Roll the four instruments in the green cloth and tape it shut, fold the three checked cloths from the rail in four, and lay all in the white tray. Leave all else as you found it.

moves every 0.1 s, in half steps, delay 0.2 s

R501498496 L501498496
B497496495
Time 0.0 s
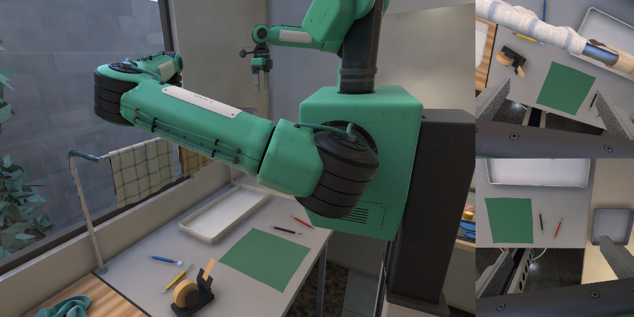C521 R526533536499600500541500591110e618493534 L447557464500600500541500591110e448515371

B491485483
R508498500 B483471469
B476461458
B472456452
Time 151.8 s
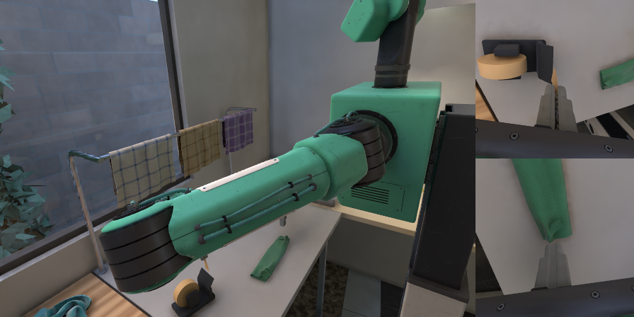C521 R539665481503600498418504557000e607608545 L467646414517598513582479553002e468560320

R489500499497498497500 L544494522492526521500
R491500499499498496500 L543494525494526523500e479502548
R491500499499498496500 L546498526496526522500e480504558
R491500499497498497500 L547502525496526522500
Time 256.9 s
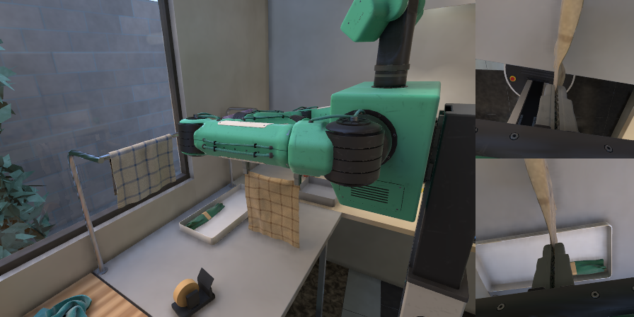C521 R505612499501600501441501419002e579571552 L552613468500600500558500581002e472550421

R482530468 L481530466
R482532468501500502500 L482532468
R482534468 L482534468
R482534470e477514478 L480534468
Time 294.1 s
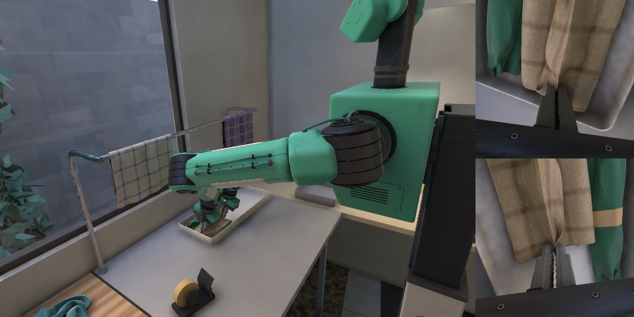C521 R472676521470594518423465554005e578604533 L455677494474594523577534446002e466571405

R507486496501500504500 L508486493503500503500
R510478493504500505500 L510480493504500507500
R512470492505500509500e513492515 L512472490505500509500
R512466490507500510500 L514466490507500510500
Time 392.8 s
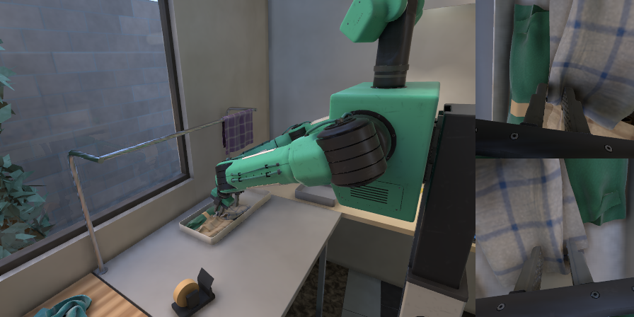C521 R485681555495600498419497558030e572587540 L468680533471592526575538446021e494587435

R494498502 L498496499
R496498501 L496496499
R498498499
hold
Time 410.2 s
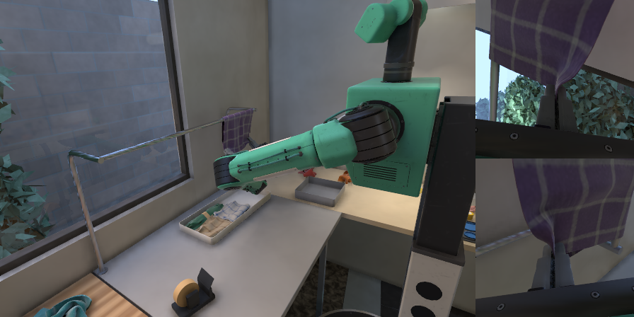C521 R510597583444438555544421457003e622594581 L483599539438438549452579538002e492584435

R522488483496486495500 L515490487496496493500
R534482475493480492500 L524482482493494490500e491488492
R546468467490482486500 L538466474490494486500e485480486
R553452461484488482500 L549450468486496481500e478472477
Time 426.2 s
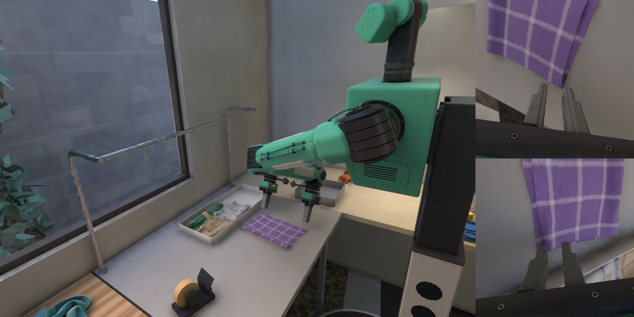C521 R524674533473588461449453428018e624596580 L569676499472588462551547572020e519587467

R499498498
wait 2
R503494497502502499503 L498494494502502499500
R507490496504508499504 L494490494503508497503
R515482495505516496500 L488482489505516494500
R521476494506522494500 L483476486508522491500
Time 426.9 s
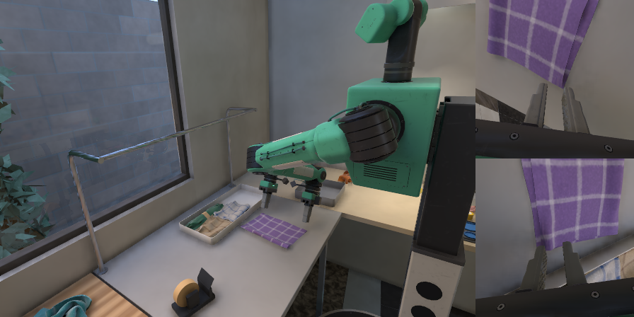C521 R524674533473588462448453429021e624596580 L569675499472588462552547572020e518586467

R524472490510526491500 L480474483510526491500
R528474489509530489504 L477472480508530491503
R529478485507534489500e507488508 L476476476507534489500
R532482482507534489503 L476482476505534488503
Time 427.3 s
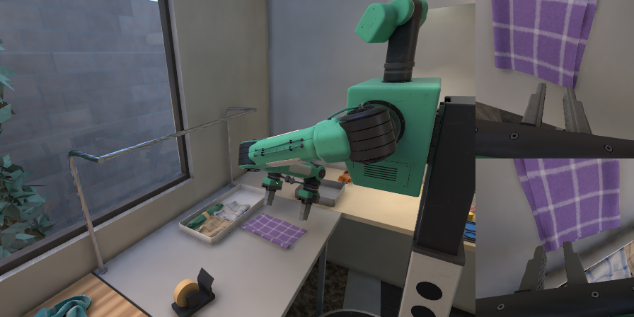C521 R529669532472592472433460437027e626593582 L565670496472592473567539564026e512582463

R531484478507534489500 L474486477505534490500e462468472
R530488476505534490500 L476490476505534490503e467470473
R530492476503536489500 L476492476503534491500e466470471
R530494474503536489505 L478492475503534489500
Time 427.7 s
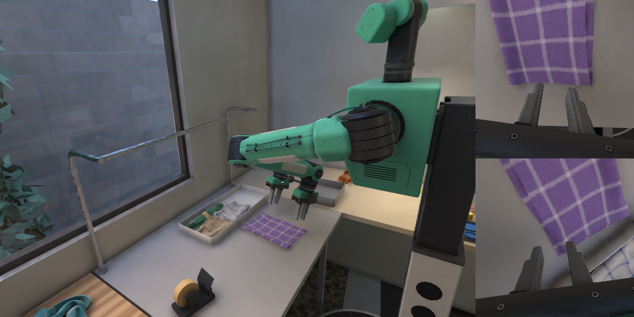C521 R535666528473595484417469454029e628592584 L559667492474595484584531545032e503575458

R531494472503534489500 L475494474503536489500
R531494472503534491500 L475496474501534491505
R531496472503534491500 L478498475501534491500
R533498471501534489505 L478498475501534491503
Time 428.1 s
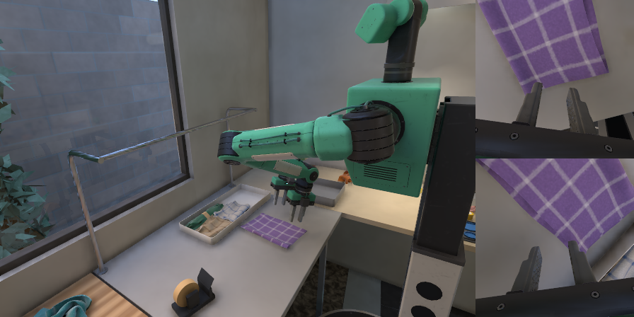C521 R542665523478597492405476478034e628595582 L554666487478597492595523522037e496569450

R531498470501534489500 L478498475503534491500e474474464
R528500468501534491503 L480502475501534491500e477476467
R528504468501536491500 L480504477501534491500
R527506467501536491500 L483506478501534491505e478496456
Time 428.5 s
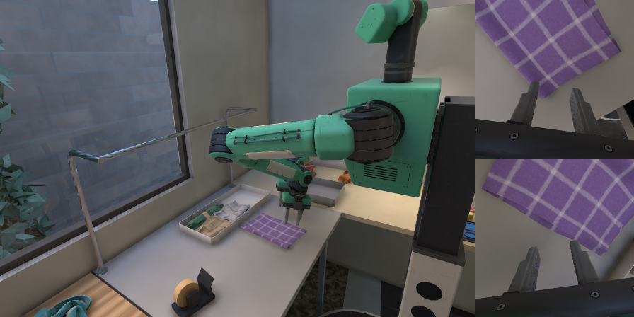C521 R548664518483598497402483499039e628599579 L550666483483598498599517501040e490564443

R527508467500534492500 L483508480501534491500e477510446
R526510463500534492504 L483510480500536492500e478518442
R524516463498534494500 L487514483500536492500e484524446
R522520462498536494503 L489520485500536494504e487526452
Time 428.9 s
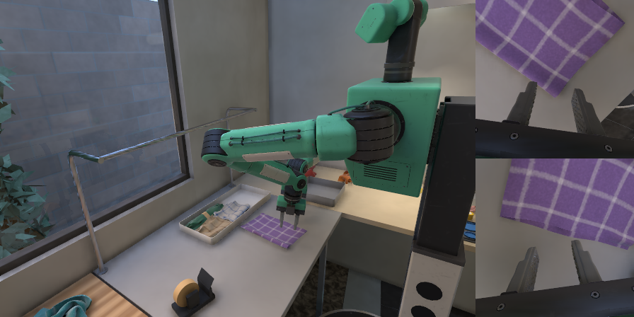C521 R554666511489599501405489528047e626605575 L545668478490599503595510472045e485563434

R519522461496536495500 L491524484500534494500e491516465
R519524459496534495500 L490526486500534494500e496516472
R516524462497530497500 L493524490499532496500e498524471
R515520468497526497500 L495520491499528496503e498530467
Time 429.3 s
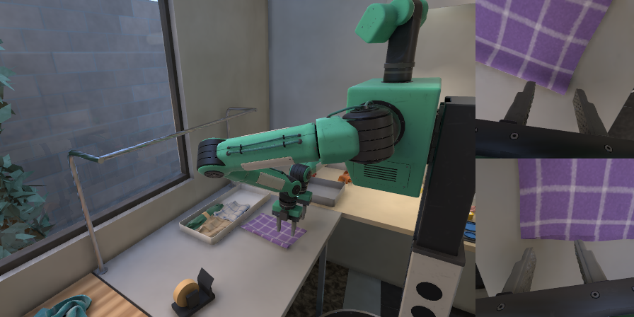C521 R558671502494600501415494553049e626613569 L542672475496600504585505448049e482567424

R510514478499518498500 L498512492499520498500
R508508485499512498503 L498508494501510498500
R504502493 L500502500502504499500
L502500499500502500500
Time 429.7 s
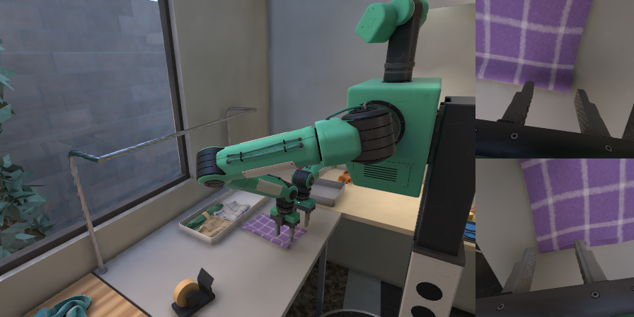C521 R561675496496600501426497567049e627619563 L541676473500600504574503433052e482572418

hold
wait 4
R502500501
L502498501
hold
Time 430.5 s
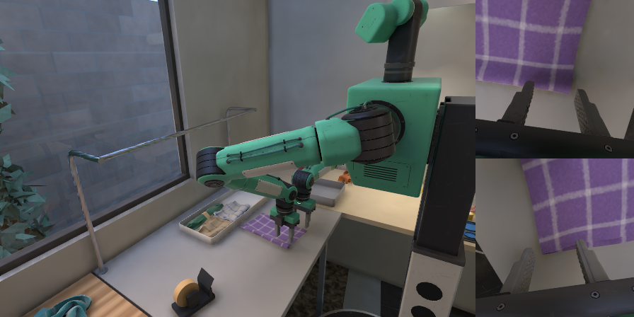C521 R561675496497600500426497568052e627619563 L541677473500600504573503432052e482572418

hold
hold
R501500498 L501502498
R501504498 L501504498
R504510499 L501510498
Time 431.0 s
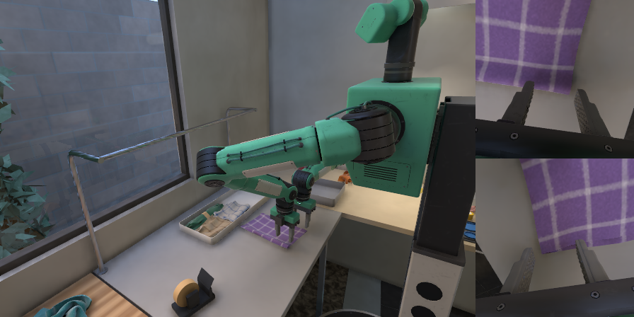C521 R561676496497600500426497568052e628619563 L541676473500600504573503432052e482572418

R504514499 L504516499
R504518499501502502500 L504520499
R504520499 L502520499
R504520501 L502520499499500502500
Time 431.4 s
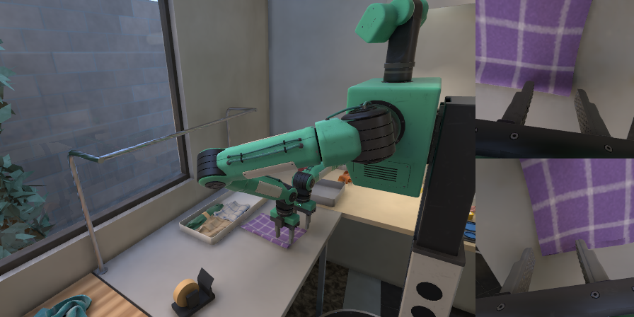C521 R561678496497600500426497568052e628620562 L541679473500600504573503432052e483574419

R502518501 L504518499e507526496
R502512499 L503512497e506528486
R501506498 L501506498e503522482
hold
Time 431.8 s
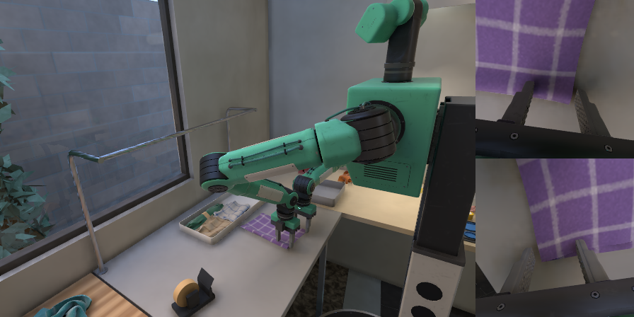C521 R562682496496600501427497568052e630621561 L541683473499600503573503432052e484578419

hold
R502498499
hold
hold
R502502499 L502502499
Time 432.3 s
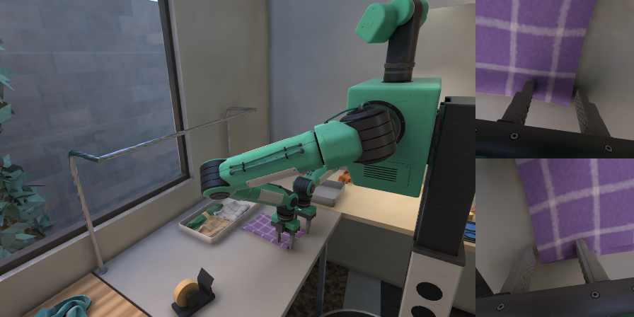C521 R562683496496600501427497568052e630621561 L541684473499600503573503432052e484581416

R502504499 L502504499
R502506499 L502506499
R499504498 L501504498
R499504498 L501504498
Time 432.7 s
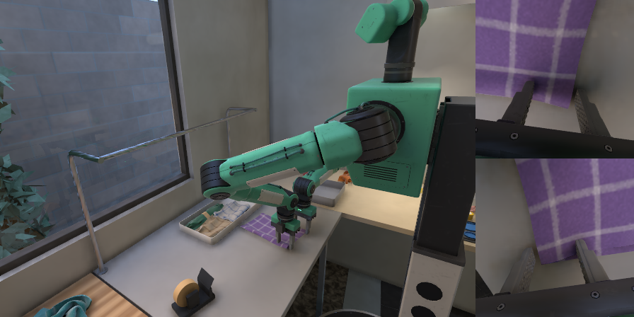C521 R562684496496600501427497568052e630622561 L541685473499600503573503432052e484581417

R502506499 L500506500
R502506499 L502508499
hold
L501506498
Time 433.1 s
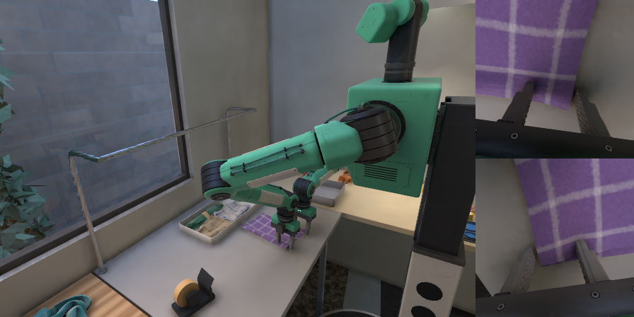C521 R562685496496600501427496568053e630622561 L541686473499600503573503432052e485582417

hold
L501504498
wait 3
R502504499501500502500 L501506498
L501506498502500499500
hold
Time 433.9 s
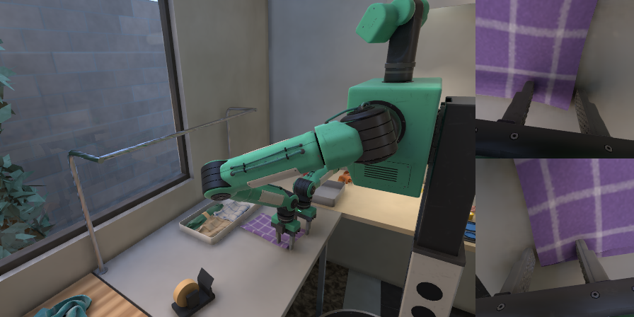C521 R561685496495600501427496568052e630622561 L541686473499600503573503432052e485582417

R502506499 L501504498500500500500
hold
hold
hold
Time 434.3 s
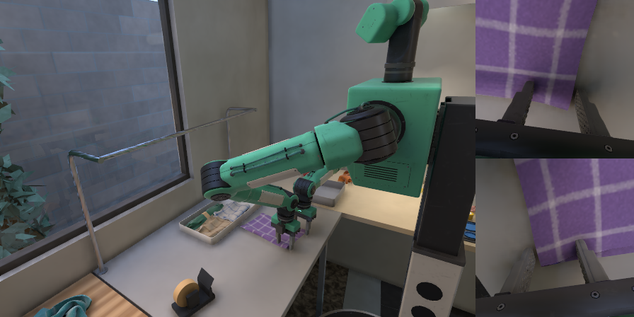C521 R561685496495600501427495568052e630622561 L541686473499600504573503432052e485582416

hold
L501506498
R502504499500500500496 L500506500500500500496
R501504502 L498506501
R499504502501500502495 L496504501500500500496
R497506503 L497504503
R497506503500500500495 L497506503500500500495
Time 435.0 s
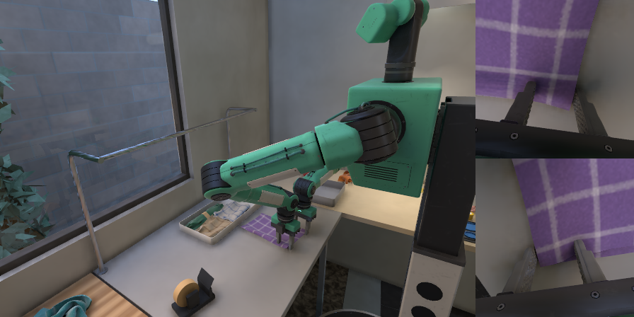C521 R561685496495600501427495568044e630622561 L541686474499600504573504432044e485582416

R495504506 L496506501
R497504505501500502497 L496506501500500500496
R497506505 L496504501
R499506502502500499495 L496504501501500502496
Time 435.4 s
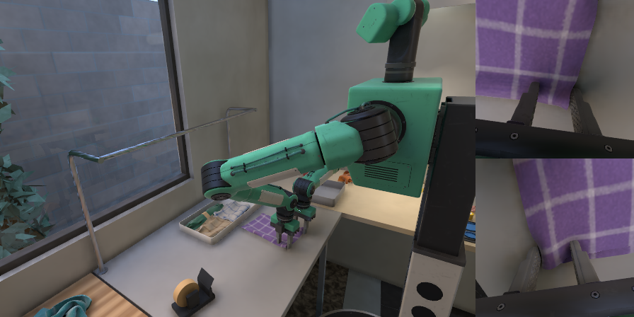C521 R560685497494600502427495568036e630622561 L540686474498600504573504432035e485582417

R497506505 L497506503
R497504505501500502497 L497506503502500499496
R495504506 L495506504
R497506503500500500495 L495504504501500502496
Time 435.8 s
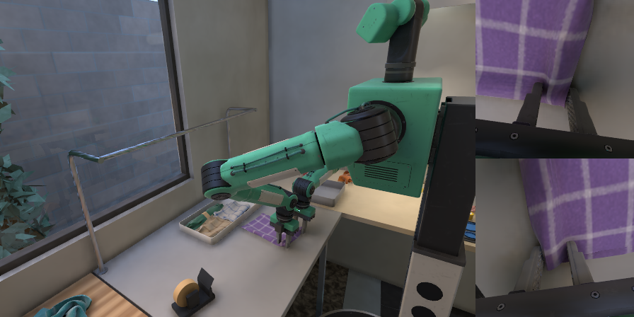C521 R560685498494600503427494568028e629622561 L540686475497600504573505432028e485582417

R497506505502500501500
R499504504502500501497 L496506501501500502496
R499504504 L496506501
R499506502500500500496 L496506501500500500495
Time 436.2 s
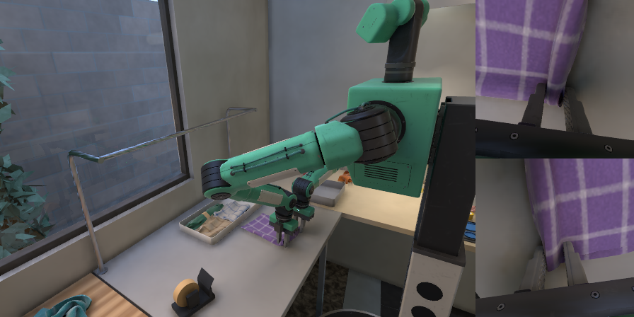C521 R559685498493600503427493568023e629621561 L539686476497600505573506432024e485582417

R497506505 L495504504
R499504504499500498495 L496506501500500500497
R497504505 L496506501
R497506503500502500497 L496506501500498500496
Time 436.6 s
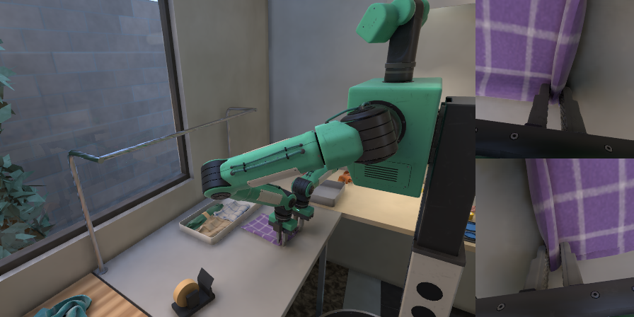C521 R558684499492600504427492568012e629621561 L538686477497600505573506432012e485581417

L494506502
R499506502 L496506501
R497506505 L494506502500500500500
hold
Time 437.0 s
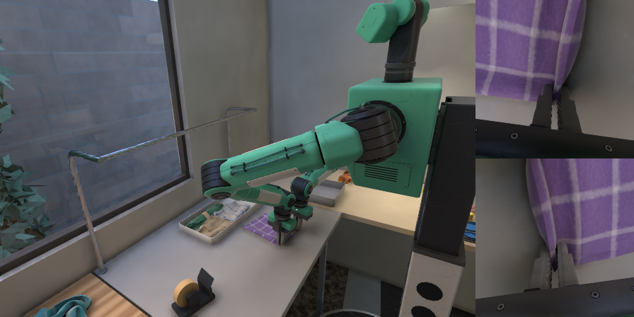C521 R558684499492600504427492568009e629621562 L538686477497600506573506432008e485581417

hold
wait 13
R500500500 L500500500
hold
R502500499500500500495 L502500499500500500495
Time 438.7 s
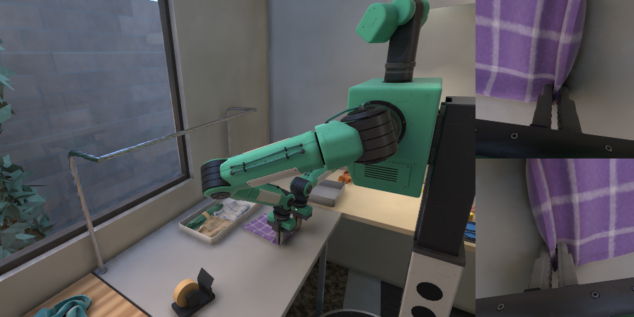C521 R557684500493600503427492568008e629621562 L537686477497600506573506432007e484581417

hold
L501500498
hold
R502500499500500500503 L501500498500500500503
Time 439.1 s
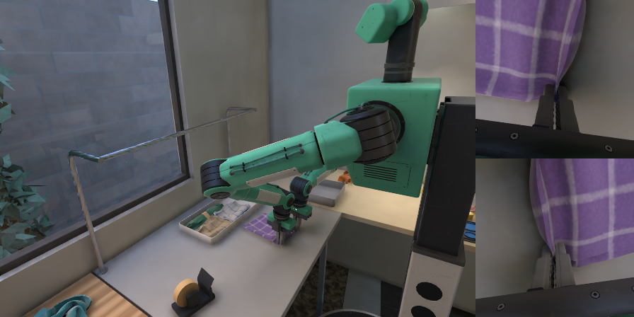C521 R557684500493600503427492568004e629621562 L537685478497600506573506432004e484581417

hold
hold
hold
L500500500500500500495
hold
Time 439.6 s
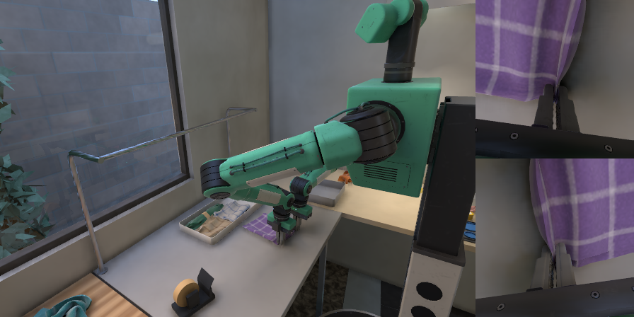C521 R557684500493600503427492568005e629621562 L537685478497600506573506432005e484581417

hold
L501500498
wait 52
R502500499500500500508
hold
hold
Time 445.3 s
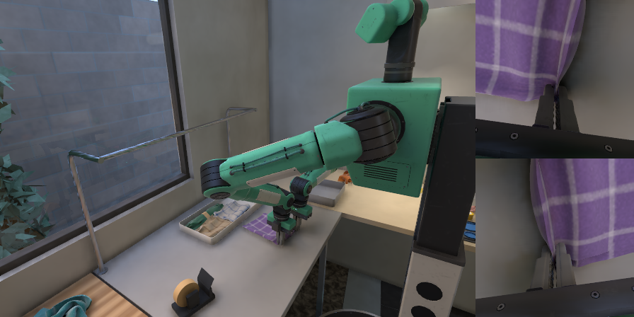C521 R557684500493600503427492568005e629621562 L537685478497600506573506432004e484581417

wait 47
R499500498500500500494
R499500498500500500494
R502500499500500500494
R502500499
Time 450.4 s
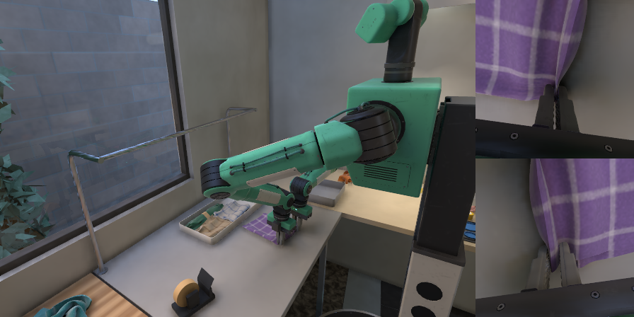C521 R557684500493600503427492568013e629621562 L537685478497600506573506432004e484581417

L502500499
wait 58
R502500499500500500497
hold
hold
hold
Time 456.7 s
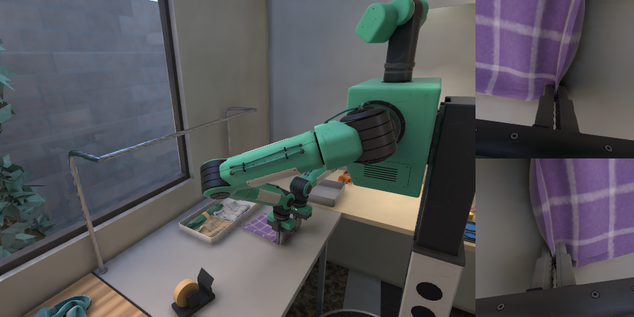C521 R557684500493600503427492568005e629621562 L537685478497600506573506432004e484581417

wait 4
R502498501 L500498500
R501494502 L498494501501500502500
R499480504501500502500 L498480501502500501500
R497468505 L497468503503500503500
R494458506503500503500 L495458506504500505500
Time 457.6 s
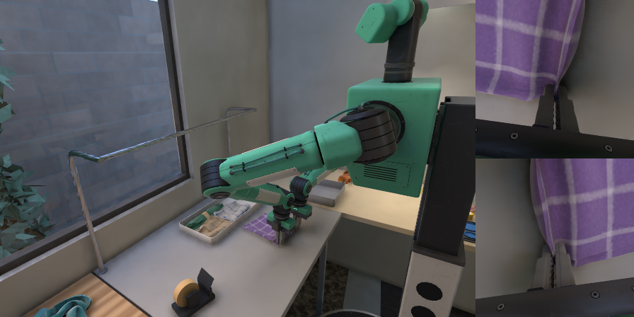C521 R557684500493600503427493568004e629621562 L537685478497600506573506432004e484581417

R492452507506500505500 L494452506506500505500
R492452509506500505500 L492452509506500505500
R490452509504500505500 L490452509506500506500
R490456509504500505500 L492458509504500507500e492472502
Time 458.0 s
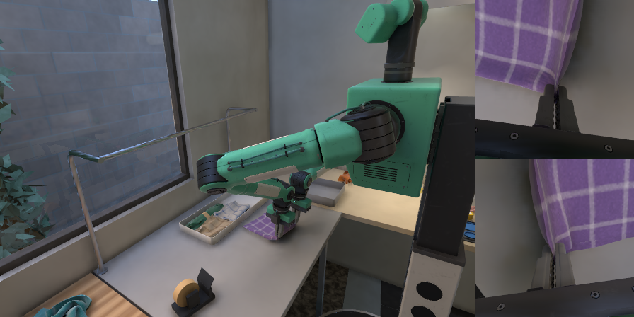C521 R556674502490599506428489568004e628618564 L535676479494599510573511432004e482576415

R492464509506498505500 L492462509504500505500e493470504
R495474506 L495472506503500503500
R497482503503500503500 L499482502503500503500
R500492500
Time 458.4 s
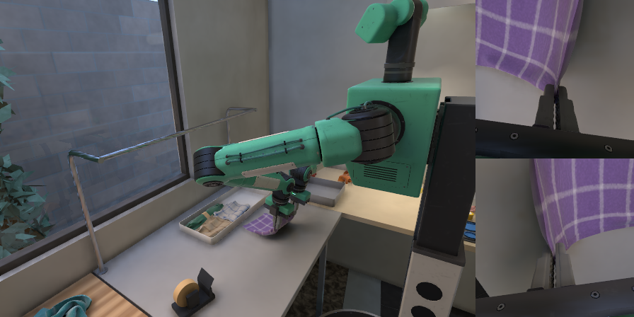C521 R553666504486599509428484567004e626616566 L533667481490599513572516433004e481571415

hold
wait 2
R499492502 L497490503
R494482506 L494480508502500501500
R486464515503500503500 L486466517503500503500
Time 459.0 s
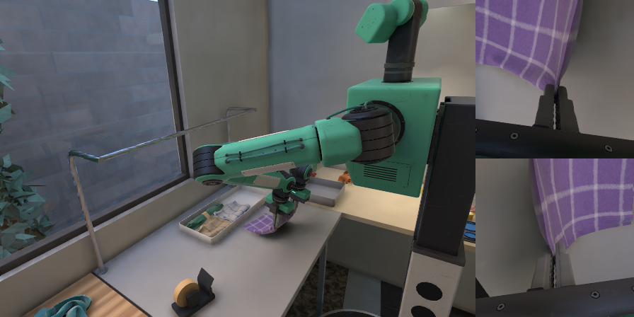C521 R553664504485598510428483567004e625615566 L533666481489598513572517433004e481569415

R480450523 L480452523503500503500
R474438531503500503500 L476438530503500503500
R471434534506498505500 L475430535506500505500
R472430540506498506500 L476428539506498506500
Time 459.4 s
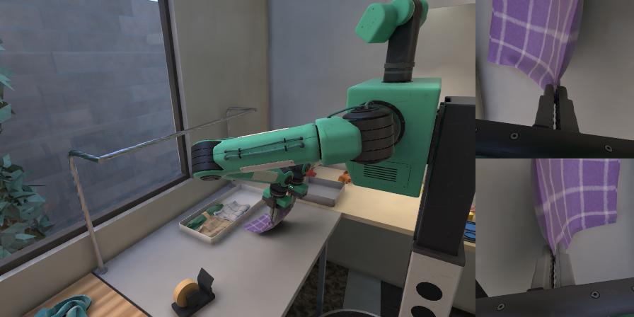C521 R550658508484598511428481567004e623612568 L530659485488598515572519433004e480565415

R475428543507498508500 L478430544507498508500e500452519
R482430550509498510500 L484432549509498510500
R485436555510498512500 L489434553510496514500
R489436560512496513500 L492434557511496515500
